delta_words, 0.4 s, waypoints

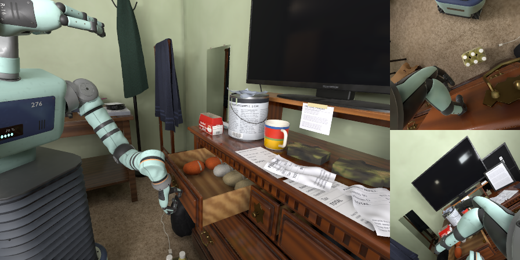R -222 -76 396, 2 10 99, 100 -2 -2, 81, tips 13 -10 103, 18 89 104, 3 90 105. L -61 457 613, 67 57 48, 34 -81 49, 16, tips 14 -20 91, 14 -60 92, 5 -36 62. Camera 486, 0 29 96, 100 1 0

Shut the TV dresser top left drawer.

R right 1 tipaway 0 L right 64 away 31 tipaway 0 open 1t500500501i500500500m500500500
